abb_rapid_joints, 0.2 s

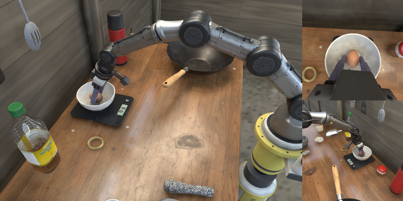R joints 1 52 15 55 -1 37 2, 679 -18 65, 37 -2 -93, -5 -100 0, 43. Camera 272 574 707, 21 -69 -70, -96 -29 0
MoveAbsJ [1.3,51.7,14.9,54.5,-1.0,36.9,2.2], vmax, fine, tool0;
g_MoveTo 42.5;

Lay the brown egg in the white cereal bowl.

MoveAbsJ [1.3,52.5,15.4,54.4,-1.0,35.6,2.2], vmax, fine, tool0;
g_MoveTo 39.6;
